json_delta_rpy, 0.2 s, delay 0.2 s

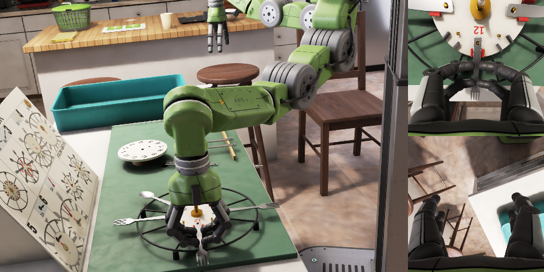R 516 -464 985, 0 0 -100, 0 100 0, 126, tips 18 -74 147, 18 74 147, -18 74 147, -18 -74 147. L 336 655 850, 1 0 -100, -95 -32 0, 6, tips 19 12 130, 18 -10 131, -18 -9 131, -18 9 131. Base. Camera 114 1389 1362, 24 -90 -37, -97 -23 -8

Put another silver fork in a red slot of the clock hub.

{"left": {"grip": 0.10, "thumb": {"thumb_x": 0.0, "thumb_y": 1.1, "thumb_z": -0.1}, "index": {"index_x": 0.0, "index_y": -2.6, "index_z": -0.2}, "middle": {"middle_x": 0.0, "middle_y": -1.2, "middle_z": -0.2}, "ring": {"ring_x": 0.0, "ring_y": 1.1, "ring_z": -0.2}}}
